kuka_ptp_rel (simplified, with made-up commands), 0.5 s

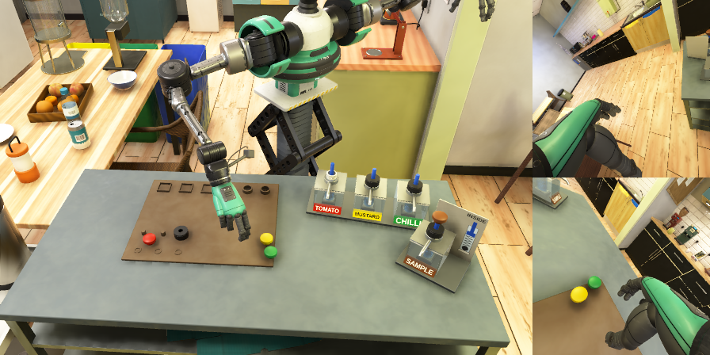R joints 111 110 -120 98 80 -42 5, 369 -596 99, 0 1 -100, 97 -23 0, 66, tips 15 6 124, 24 87 126, 6 87 126, -10 40 66, -22 39 60. L joints 110 86 -61 108 92 -100 22, 380 399 464, 0 0 -100, -100 0 0, 96, tips 15 12 123, 21 -106 124, 4 -106 125, -13 -107 122, -28 -104 102. Torso joints 337. Base. Camera 1083 -1080 985, -59 49 -64, 65 76 -1

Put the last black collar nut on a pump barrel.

R: PTP_REL {A1 3.33, A2 11.05, A3 0.29, A4 -10.95, A5 18.64, A6 -5.31, A7 -37.69}
